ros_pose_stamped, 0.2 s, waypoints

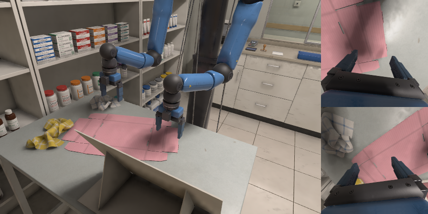R 456 -284 958, 0 0 -100, 0 100 0, 94. L 486 62 900, 0 0 -100, 0 100 0, 94. Base. Camera 1151 373 1439, -76 -41 -50, -50 87 4
right_pose: {position: {x: 0.4563, y: -0.2837, z: 0.9581}, orientation: {x: 0.001, y: -1.000, z: 0.000, w: 0.000}}
right_gripper: {position: 0.0940}
left_pose: {position: {x: 0.4862, y: 0.0616, z: 0.9000}, orientation: {x: 0.000, y: -1.000, z: 0.000, w: 0.000}}
left_gripper: {position: 0.0940}
base: {forward: 0.0000, left: 0.0000, turn_left: 0.000}

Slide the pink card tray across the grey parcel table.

right_pose: {position: {x: 0.4589, y: -0.2814, z: 0.9548}, orientation: {x: 0.027, y: -1.000, z: 0.000, w: 0.000}}
left_pose: {position: {x: 0.4862, y: 0.0579, z: 0.8982}, orientation: {x: -0.015, y: -1.000, z: 0.000, w: 0.000}}
base: {forward: 0.0001, left: -0.0002, turn_left: 0.000}
